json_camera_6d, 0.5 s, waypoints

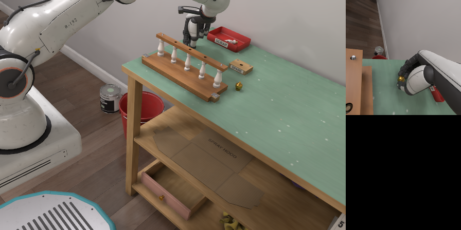R 73 -290 1323, -12 77 63, -16 -64 75, 17, tips 21 46 176, 34 84 178, 9 84 178, -14 57 91, -30 56 81. Camera 1462, 11 -76 -64
{"arm": {"position": [0.073, -0.290, 1.323], "rotation": [-0.980, 0.011, -0.199, -0.159, -0.643, 0.749], "gripper": 0.017, "thumb": [0.021, 0.046, 0.176], "index": [0.034, 0.084, 0.178], "middle": [0.009, 0.084, 0.178], "ring": [-0.014, 0.057, 0.091], "little": [-0.030, 0.056, 0.081]}}

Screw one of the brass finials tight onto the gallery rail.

{"arm": {"position": [0.074, -0.299, 1.314], "rotation": [-0.979, 0.013, -0.202, -0.163, -0.643, 0.749], "gripper": 0.001, "thumb": [0.022, 0.061, 0.172], "index": [0.033, 0.077, 0.176], "middle": [0.009, 0.078, 0.175], "ring": [-0.014, 0.058, 0.083], "little": [-0.030, 0.058, 0.075]}}
